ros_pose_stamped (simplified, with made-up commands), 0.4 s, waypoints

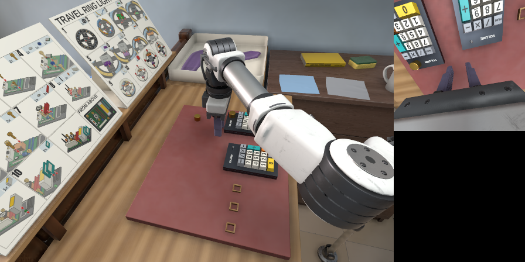R 710 -27 944, -1 1 -100, -3 100 1, 30. Camera 606 467 1387, 25 -70 -67, -96 -29 -6
pose: {position: {x: 0.7097, y: -0.0274, z: 0.9436}, orientation: {x: 0.013, y: -1.000, z: -0.005, w: 0.003}}
gripper: {position: 0.0300}

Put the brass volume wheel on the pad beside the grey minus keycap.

pose: {position: {x: 0.8032, y: -0.1132, z: 0.9295}, orientation: {x: 0.013, y: -1.000, z: -0.004, w: 0.000}}
